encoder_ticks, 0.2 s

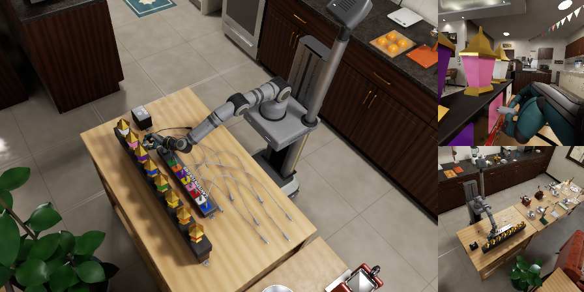R joints -2 75 -8 49 95 -49 -13, 727 -175 95, 72 -31 -62, -13 -94 32, 2, tips 12 28 90, 15 47 93, 5 38 53. Torso joints 571. Base. Camera 1069 813 1444, -38 -47 -80, -82 57 5
2030,2896,1954,2606,3131,1485,1899,2,12,28,90,15,47,93,5,38,53,571,0,0,2048

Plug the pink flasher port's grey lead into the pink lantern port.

2042,2930,1973,2533,3153,1476,1848,0,19,54,71,22,20,68,5,37,52,571,0,0,2048
